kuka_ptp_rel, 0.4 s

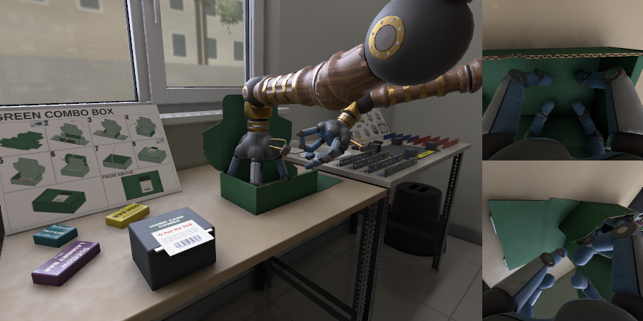R joints 79 30 -108 83 71 -50 -52, 594 -125 819, 24 65 -72, 48 56 67, 14, tips 0 0 179, 34 0 132, 0 34 132, -34 0 132. L joints -21 11 7 76 -2 -88 -33, 596 105 778, -1 1 -100, -68 73 2, 67, tips 0 46 177, 41 1 176, 0 -40 176, -42 0 176. Torso joints 577. Base. Camera 57 583 1067, 76 -59 -26, -62 -79 -1

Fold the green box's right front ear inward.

R: PTP_REL {A1 -0.62, A2 4.16, A3 -3.76, A4 5.78, A5 -5.79, A6 -10.40, A7 15.56}
R: GRIP(14.6)
L: GRIP(76.5)
